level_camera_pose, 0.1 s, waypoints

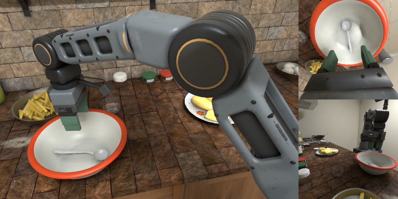R -196 362 452, 3 100 0, -1 0 -100, 65. Camera 526, -1 57 82, 100 1 0
R451591363503600500499500400065

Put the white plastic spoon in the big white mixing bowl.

R451588363504600500499500400071
